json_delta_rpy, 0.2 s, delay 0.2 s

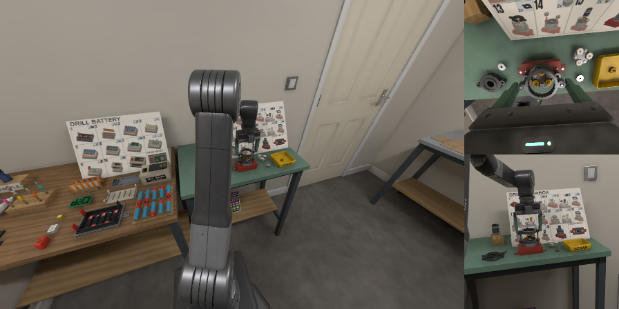R 535 -266 961, 0 0 -100, 6 -100 0, 96. Base. Camera -84 -23 1427, 78 -21 -59, -26 -97 0

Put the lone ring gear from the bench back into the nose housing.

{"arm": {"position": {"x": 0.2, "y": 0.4, "z": -4.5}, "grip": 0.78}}
